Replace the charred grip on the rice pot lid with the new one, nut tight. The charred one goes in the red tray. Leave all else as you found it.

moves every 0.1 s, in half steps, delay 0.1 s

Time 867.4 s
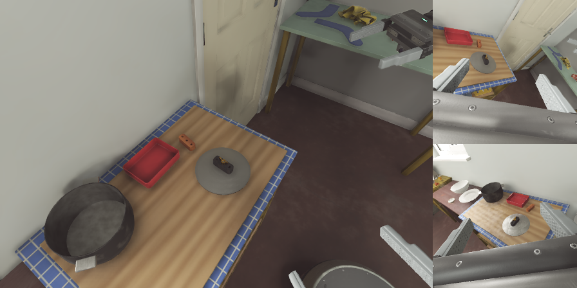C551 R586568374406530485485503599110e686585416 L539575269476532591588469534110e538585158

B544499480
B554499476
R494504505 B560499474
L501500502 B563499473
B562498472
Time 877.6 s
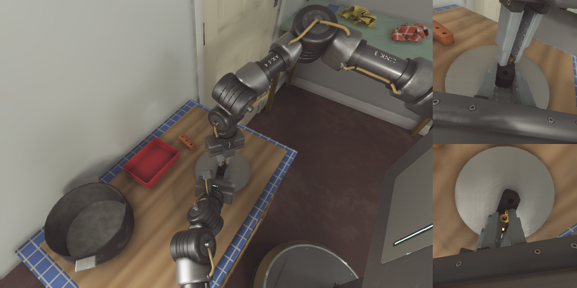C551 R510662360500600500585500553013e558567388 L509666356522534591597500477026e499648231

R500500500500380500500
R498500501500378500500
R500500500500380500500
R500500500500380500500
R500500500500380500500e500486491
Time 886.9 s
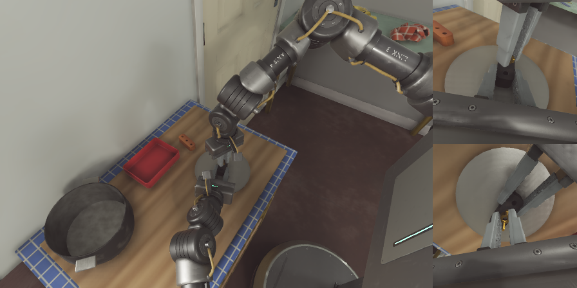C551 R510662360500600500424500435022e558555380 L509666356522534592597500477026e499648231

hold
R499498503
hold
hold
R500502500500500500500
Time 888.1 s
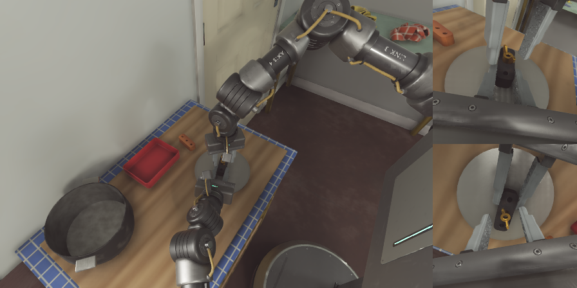C551 R510661360500600500400500494045e558559384 L509666356522534592597500477026e499648231

R498496501500614500500
R498498501500614500500
R499498503500612500500
R501500502500614500500
R500500500500614500500
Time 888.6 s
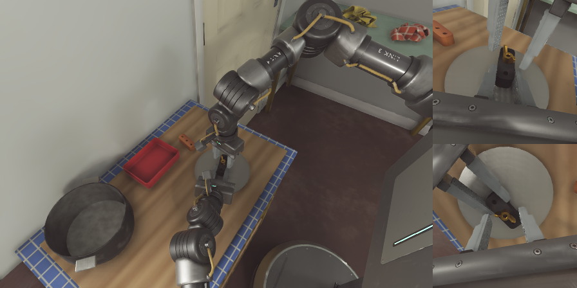C551 R510660360500600500438500579045e559566388 L509666356522534592597500477026e499648231

R500502500500614500500
R500500500500612500500e501516506
R500500500502612499500e499502498
R500500500502614499500e497496495
R500500500500614500500e499498498
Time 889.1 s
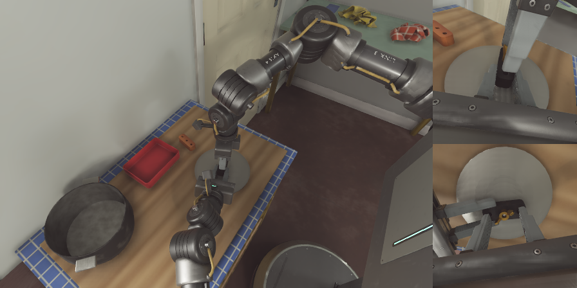C551 R510660360500600500531500595045e559569389 L509666356522534592597500477026e499648231

R500500500500614500500e500500500
R500500500500616500500e500502500
R500500500500614500500e499498498
R500502500500614500500e500500500
R500500500500612500500e500498500
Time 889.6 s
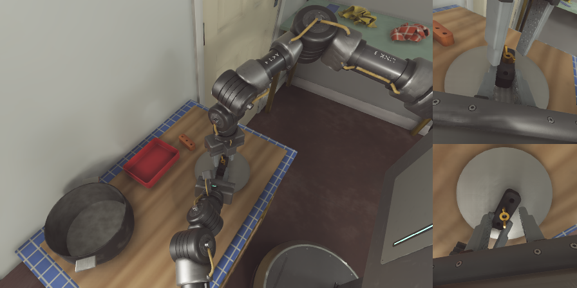C551 R510660360500600500596500527045e559569390 L509666356522534592597500477026e499648231

R500500500500614500500e500502500
R500500500500614500500e500500500
R500500500500614500500e500502500
R498500501500614500500e500498500
R500500500500614500500e500502500
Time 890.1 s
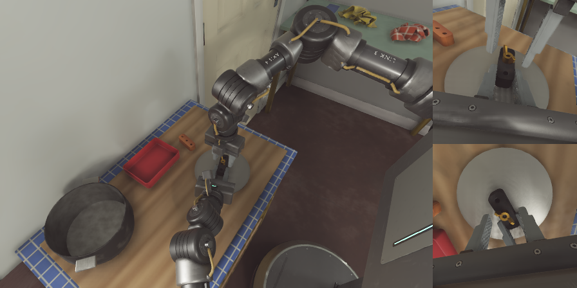C551 R510660360500600500576500435045e559569390 L509666356522534592597500477026e499648231

R500500500500616500500e500500500
R500500500500616500500e500502500
R499500503500614500500
R500500500500614500500e501502502
R500502500500608500500
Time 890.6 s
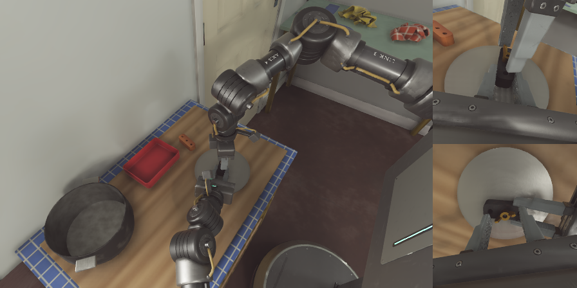C551 R510660360500600500489500401045e559571390 L509666356522534592597500477026e499648231

R500504500500584500500
R500508500500554500460
R499508503500526500460
R500508500500512500460
R500504500500504500462
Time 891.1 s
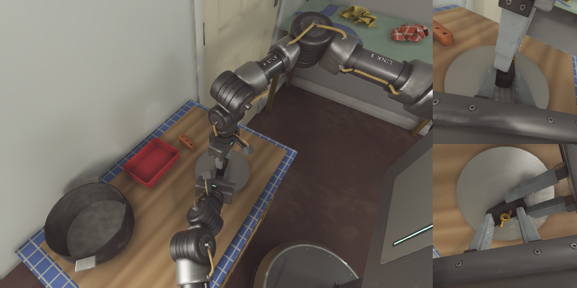C551 R510662360500600500448500415031e559573390 L509666356522534592597500477026e499648231

hold
hold
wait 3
R501500502500456500500e500482496
R501500502500410500500
R501500502500384500500
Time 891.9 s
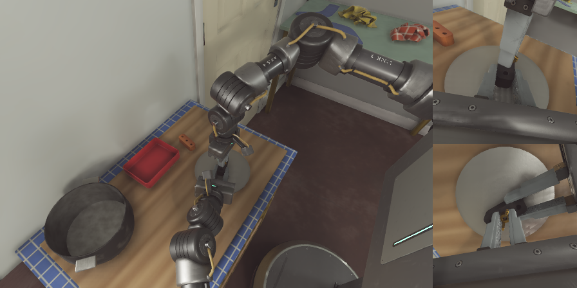C551 R510662360500600500463500407013e559571390 L509666357522534592597500477026e499648231

R501500502500384500500e500474491
R501500502500386500500
R501500502500384500500
R501500502499384498500e500470485
R501500502499382498500
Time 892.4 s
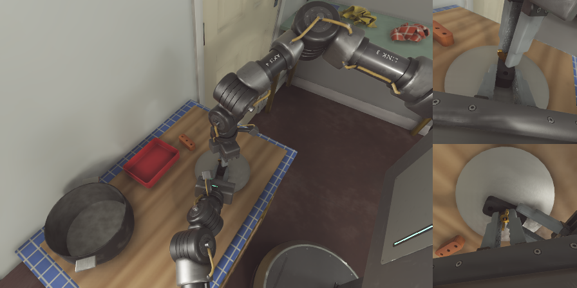C551 R510662360500600500558500419013e559564387 L509666357522534592597500477026e499648231

R501500502500384500500
R499500503499384498500e501470482
R499500503499384498500e498482486
R498500501500384500500
R498500501500382500500e499498498
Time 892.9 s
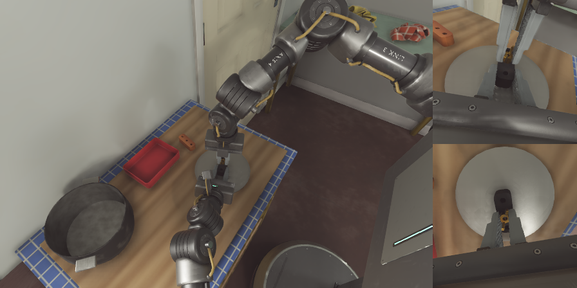C551 R510662360500600500600500505013e558559384 L509665357522534592597500477026e499648231

R498500501500384500500e501502502
R498500501500384500500e499502498
R498500501500384500500e499502498
R498500501500384500500e498504501
R498500501500384500500e497504499
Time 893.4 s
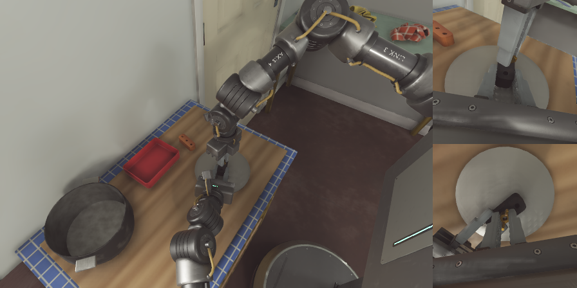C551 R510662360500600500550500587013e558559384 L509666357522534592597500477026e499648231

R499500498500384500500e499500498
R499500498500384500500e497500495
R499500498500382500500e499500498
R499500498500382500500e500500500
R499500498500384500500e499500498
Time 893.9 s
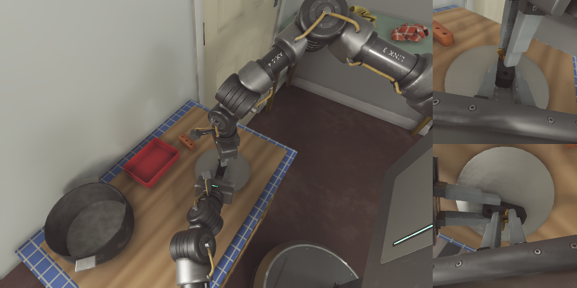C551 R510662360500600500463500593013e558559383 L509666357522534592597500477026e499648231

R499500498500382500500e500500500
R499500498500384500500
R500500500500384500500e500500500
R502500499500384500500e502502504
R500500500500382500500
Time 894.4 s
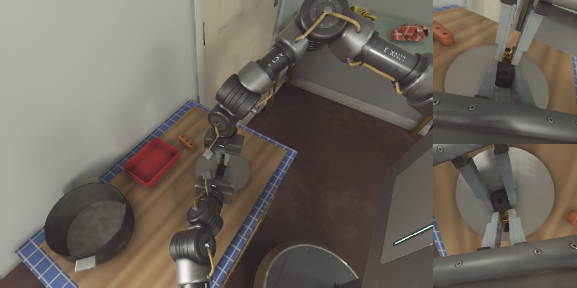C551 R510662360500600500400500510013e558559383 L509666356522534592597500477026e499648231

R500500500500382500500
R500500500500390500532
R500498500500428500500
hold
R500496500
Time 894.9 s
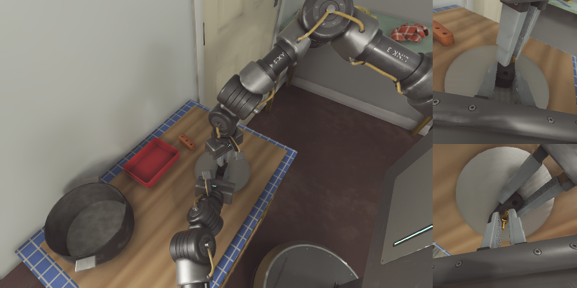C551 R510662360500600500425500433022e558555380 L509666356522534592597500477026e499648231

R501498502
hold
hold
hold
hold
R500500500500544500500
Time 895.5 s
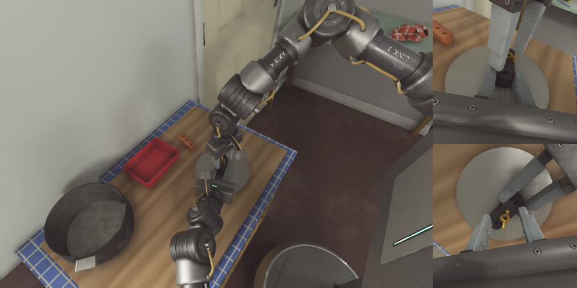C551 R510661360500600500425500433045e558555380 L509666356522534592597500477026e499648231

R500498500500586500500
R500498500500610500500
R501496502500614500500
R499496503500614500500
R498496501500612500500
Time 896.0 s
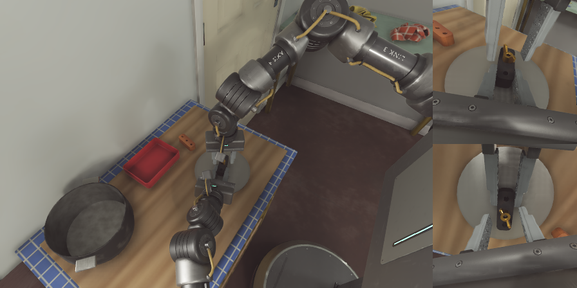C551 R510660360500600500401500513045e559560385 L509666356522534592597500477026e499648231

R498498501500614500500
R500500500500614500500
R500500500500614500500
R500500500500614500500
R500500500500614500500
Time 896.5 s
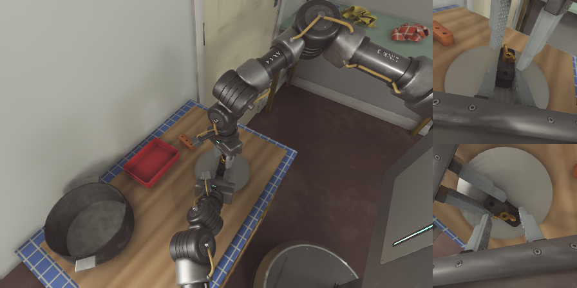C551 R510660360500600500455500589045e559567389 L509666356522534592597500477026e499648231

R500500500500614500500e500512504
R500502500502614499500
R500500500502614499500e498498496
R500500500500612500500e500500500
R500500500501612502500e503490501
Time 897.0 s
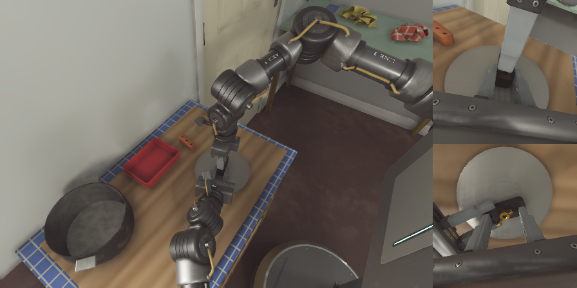C551 R510660360500600500549500587045e559569389 L509666356522534592597500477026e499648231

R500502500500614500500
R500500500500616500500e499498498
R500500500500614500500
R500500500500614500500e498496496
R500500500500614500500
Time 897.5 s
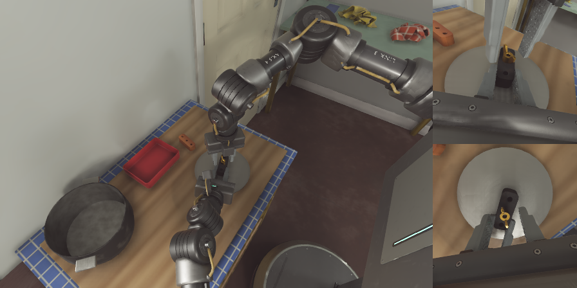C551 R510660360500600500599500517045e559569390 L509666356522534592597500477026e499648231

R501500502500612500500e498496496
R500500500500614500500e500500500
R500500500500614500500e497496495
R500500500500614500500e500502500
R501500502500612500500e499498498
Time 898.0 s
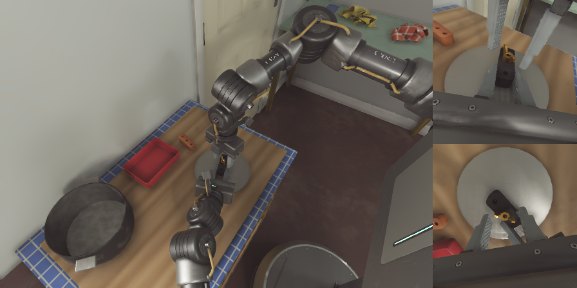C551 R510660360500600500569500428045e559569390 L509666356522534592597500477026e499648231

R500500500500614500500e501502502
R500500500500614500500e499498498
R500500500500614500500e501502502
R498500501500610500500
R500504500500584500500
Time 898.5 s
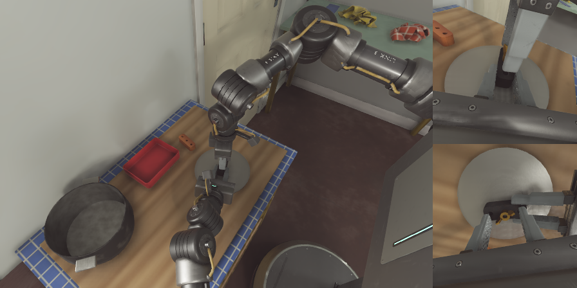C551 R510660360500600500471500404045e559570390 L509666356522534592597500477026e499648231

R500508500500554500460
R501508502500526500460
R500508500500512500460
R500506500500504500465
hold
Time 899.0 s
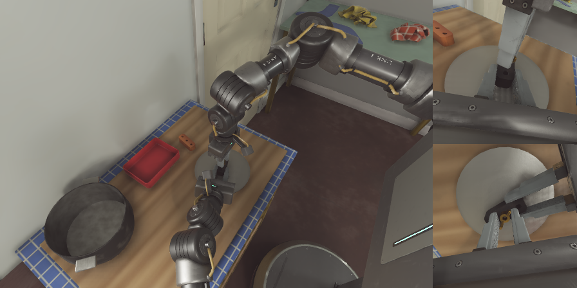C551 R510662360500600500446500416014e559573390 L509666356522534592597500477026e499648231

hold
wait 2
R500500500500454500500
R500498500500410500500e502474495 L500506500
R500498500500386500500
R500496500500384500500
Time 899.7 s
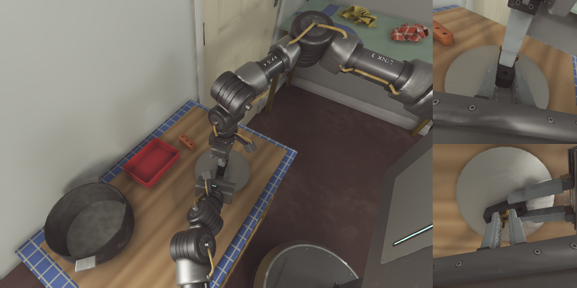C551 R510662360500600500482500402013e559570389 L509666356522534592597500477026e499648231

R501494502499384498500e502466490
R501494502499384498500
R501492502500384500500
R501492502500384500500e502464486
R501492502499384498500
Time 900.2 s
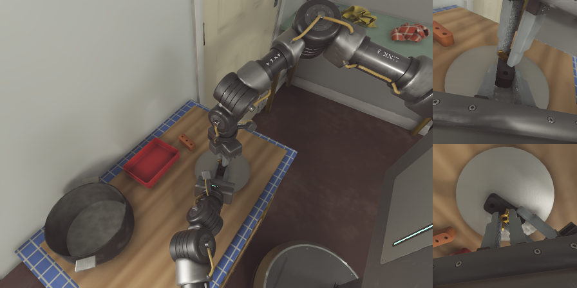C551 R510662360500600500573500432013e559563387 L509665357522533592597500476026e499648231

R498492501499384498500
R498492501500382500500
R498492501500382500500e499484489
R500492500500384500500e502494499
R500492500500384500500e499498498
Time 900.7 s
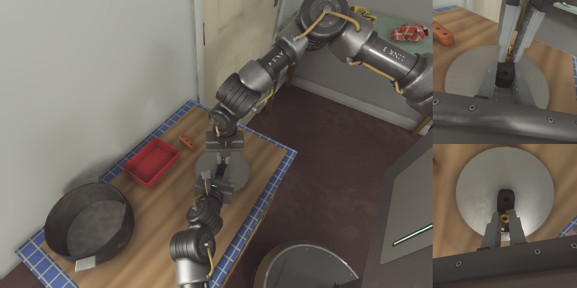C551 R510661360500600500599500515013e558559384 L509665357522533592597500477026e499648231

R500492500500384500500e500498500
R500492500500384500500e500498500
R499492498500384500500e501494497
R499492498500382500500e502494499
R499492498500384500500e501492497
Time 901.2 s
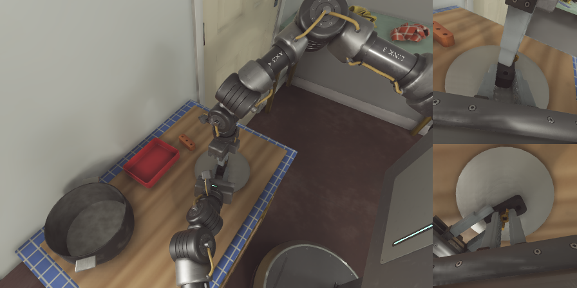C551 R510661360500600500532500595013e558559383 L509665357522533592597500477026e499648231

R499492498500382500500e502494499 L504508498
R500494500500384500500e503496501
R502494499497382499500
R500492500497384499500e501498502
R499492498500382500500e500498500
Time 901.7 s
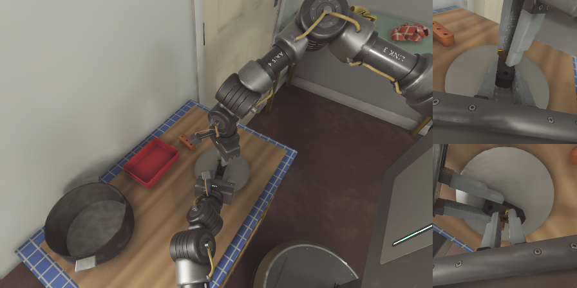C551 R510661360500600500446500584013e558558383 L509665357522533592597500477026e499648231

R501492497500384500500e502498504
R502492499498384501500e503494501
R502492499498384501500e501492497
R502492499498384501500
R502492499500382500500
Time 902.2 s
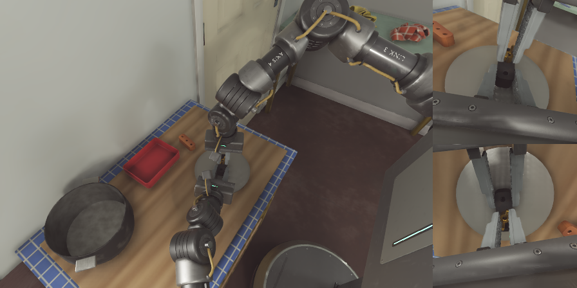C551 R510661360500600500400500500013e558558383 L509665357522533592597500477026e499648231

R502492499500390500500
R499492498500428500500
R500492500498468501500
hold
hold
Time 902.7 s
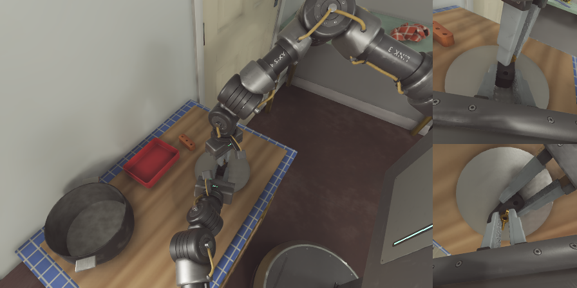C551 R510661360500600501426500433013e558554379 L509665357522533592597500477026e499648231

hold
R499492498500504500532
R499492498500506500500
R500494500498508501500
R503498501498516501500
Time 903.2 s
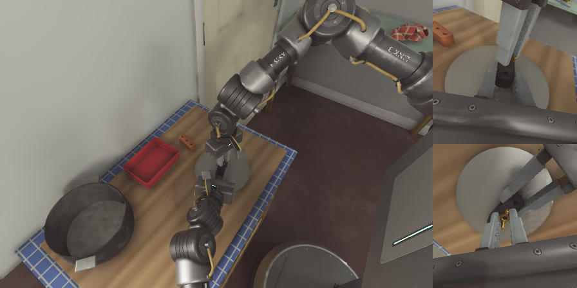C551 R510660360500600501424500435030e558554379 L509665357522533592597500477026e499648231

R503502501500552500500
R500500500500590500500
R498500501500614500500
R501500502500620500500
R501500502500620500500
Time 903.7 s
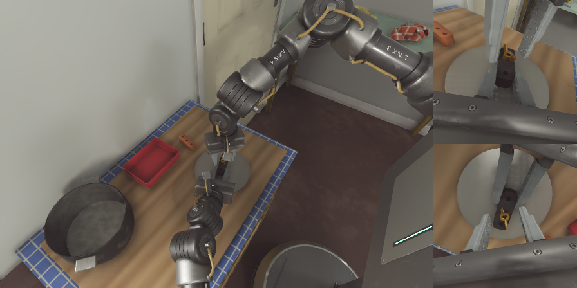C551 R510660360500600500400500492045e559558384 L509665357522533592597500477026e499648231

R500500500500620500500
R498500501500620500500
R500500500500622500500
R500500500500620500500
R500500500500622500500
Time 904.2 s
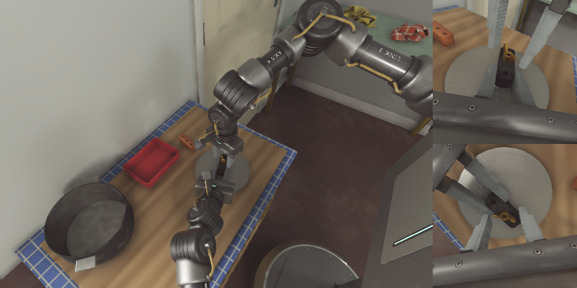C551 R510660360500600500443500582045e559566388 L509665357522533592597500477026e499648231

R500502500500620500500
R500502500500620500500e499510503
R500500500500620500500e500500500
R500498500500620500500e501490497
R500500500500622500500
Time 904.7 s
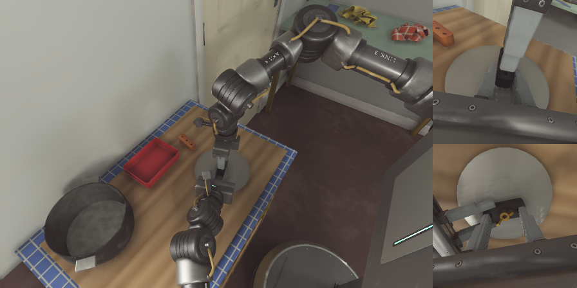C551 R510660360500600500542500591045e559569390 L509665357522533592597500477026e499648231

R498500501500620500500e499500498
R500502500500620500500
R500500500500620500500e498496496
R500500500500622500500e499498498
R498498501500622500500e497494495
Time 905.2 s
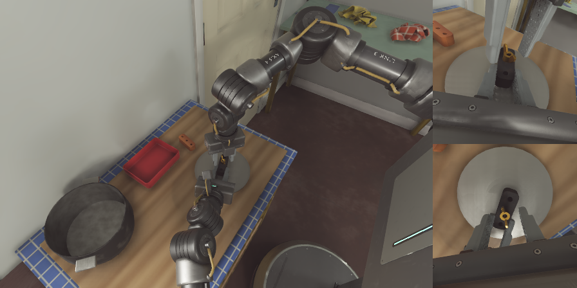C551 R510660360500600500600500510045e559569390 L509666357522533592597500477026e499648231

R500500500500620500500e500502500
R501500502500622500500e500500500
R501502502500622500500e499498498
R500500500500622500500e500498500
R500500500500620500500e499500498
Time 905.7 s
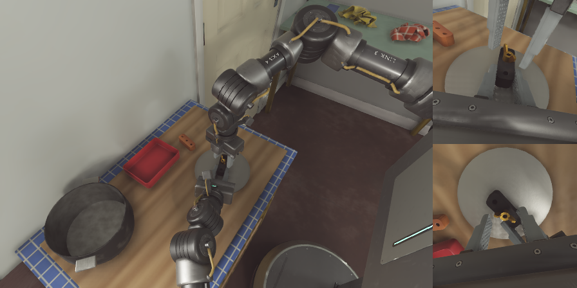C551 R510660360500600500559501419045e559569390 L509665357522533592597500477026e499648231

R500500500500622500500e501504502
R498500501500620500500
R498500501498616501500
R500506500498588501500e502518508
R501508502500554500460
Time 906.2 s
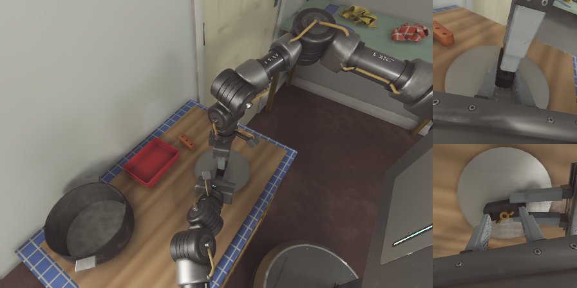C551 R510660360500600500463500407045e559573391 L509665357522533592597500477026e499648231

R500508500500526500460
R500506500500512500460
R500506500500504500472
hold
hold
